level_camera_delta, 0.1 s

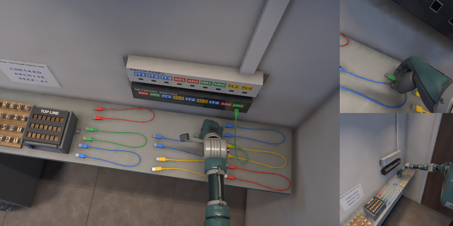R 125 1196 399, -17 99 4, 26 0 97, 14, tips 15 26 125, 15 67 126, 6 44 74, -10 41 66, -22 39 59. Base. Camera 2076, 0 93 38, 100 0 0

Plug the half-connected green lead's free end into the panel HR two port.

R501513501500501500501t500500500i500500500m500500500r500500500l500500500 B500500500
